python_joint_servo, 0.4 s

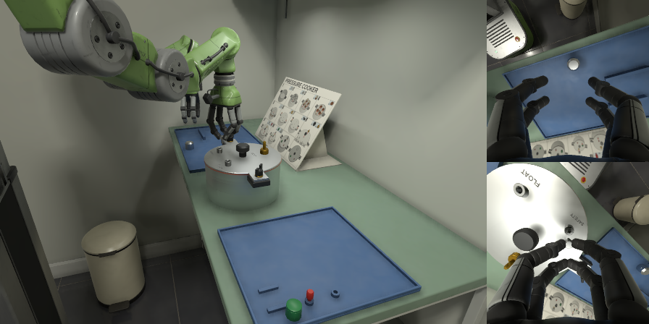R joints -43 23 31 50 133 131 53, 465 167 171, -1 0 -100, -55 84 0, 6, tips 18 -9 146, 18 13 146, -18 4 146, -18 -5 146. L joints 38 7 39 59 131 134 -24, 451 490 148, 0 0 -100, 44 90 0, 61, tips 19 38 146, 18 -39 147, -18 -39 146, -18 39 146. Torso joints 845. Base. Camera 141 -639 465, 39 83 -41, 90 -43 -1
right.servo_j([-0.758, 0.402, 0.539, 0.871, 2.317, 2.281, 0.921])
right.gripper.move(0.006)
right.move_thumb(0.018, -0.009, 0.146)
right.move_index(0.018, 0.013, 0.146)
right.move_middle(-0.018, 0.004, 0.146)
right.move_ring(-0.018, -0.005, 0.146)
left.servo_j([0.668, 0.117, 0.689, 1.038, 2.279, 2.333, -0.419])
left.gripper.move(0.061)
left.move_thumb(0.019, 0.038, 0.146)
left.move_index(0.018, -0.039, 0.147)
left.move_middle(-0.018, -0.039, 0.146)
left.move_ring(-0.018, 0.039, 0.146)
torso.move(0.845)
base.move(0.000, 0.000, 0.000)

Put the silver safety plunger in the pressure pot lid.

right.servo_j([-0.754, 0.397, 0.542, 0.874, 2.316, 2.283, 0.916])
right.gripper.move(0.000)
right.move_thumb(0.018, 0.020, 0.128)
right.move_index(0.019, -0.028, 0.119)
right.move_middle(-0.018, -0.037, 0.113)
right.move_ring(-0.018, 0.033, 0.115)
left.move_thumb(0.019, 0.039, 0.147)
